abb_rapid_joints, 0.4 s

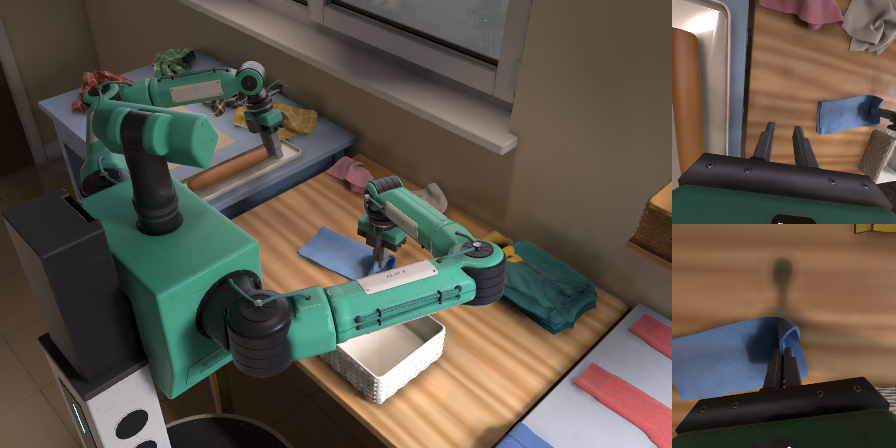R joints 91 25 -100 98 -90 80 -117, 569 -56 38, -1 0 -100, 17 -99 -1, 3. L joints 94 66 -83 107 103 -86 41, 558 327 183, 8 -26 -96, -3 -96 26, 26. Torso joints 509. Base. Camera -335 -861 1114, 54 57 -62, 73 -69 0
T_ROB_R: MoveAbsJ [90.9,24.9,-100.2,97.9,-90.3,80.0,-116.8], vmax, fine, tool0;
T_ROB_R: g_MoveTo 3.0;
T_ROB_L: MoveAbsJ [93.5,65.9,-82.8,107.1,102.6,-85.8,40.7], vmax, fine, tool0;
T_ROB_L: g_MoveTo 26.4;
Set_torso [509.4];
Set_base [0.0,0.0,0.0];

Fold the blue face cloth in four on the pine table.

T_ROB_R: MoveAbsJ [94.4,19.4,-99.5,96.3,-88.4,85.4,-113.2], vmax, fine, tool0;
T_ROB_R: g_MoveTo 0.0;
T_ROB_L: MoveAbsJ [94.4,66.0,-83.8,107.1,102.9,-85.4,40.6], vmax, fine, tool0;
Set_torso [510.3];
